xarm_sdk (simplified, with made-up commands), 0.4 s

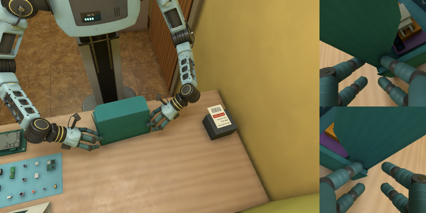R 436 -161 91, 20 75 -63, 81 23 53, 27, tips 19 -22 131, 19 21 131, -19 20 131, -19 -20 131. L 452 82 90, 8 -77 -63, -77 35 -53, 21, tips 19 19 131, 19 -18 131, -19 -16 131, -19 16 131. Base. Camera 791 -126 915, -43 29 -86, 40 91 11
right.set_servo_cartesian([435.7, -161.1, 91.2, 139.7, -34.4, 131.4])
right.set_gripper_position(205)
right.move_thumb(19.0, -22.4, 131.4)
right.move_index(18.6, 20.7, 131.1)
right.move_middle(-18.6, 20.3, 131.1)
right.move_ring(-18.6, -20.4, 131.2)
left.set_servo_cartesian([452.5, 82.4, 90.0, -140.0, -34.4, -140.1])
left.set_gripper_position(157)
left.move_thumb(18.5, 18.7, 130.7)
left.move_index(18.6, -18.2, 131.2)
left.move_middle(-18.6, -15.7, 130.7)
left.move_ring(-18.6, 16.2, 130.8)
base.move(0.0, 0.0, 0.0)

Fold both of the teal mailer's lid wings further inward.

right.set_servo_cartesian([433.9, -157.7, 105.6, 145.2, -41.0, 127.3])
right.set_gripper_position(226)
right.move_thumb(19.2, -23.1, 131.6)
right.move_index(18.6, 22.7, 131.1)
right.move_middle(-18.6, 22.3, 131.1)
right.move_ring(-18.6, -22.4, 131.2)
left.set_servo_cartesian([454.1, 83.7, 104.9, -145.3, -41.2, -136.8])
left.set_gripper_position(205)
left.move_thumb(18.5, 22.1, 130.8)
left.move_index(18.6, -22.0, 130.7)
left.move_middle(-18.6, -21.4, 130.6)
left.move_ring(-18.6, 21.4, 130.8)
base.move(0.1, 0.1, 0.0)
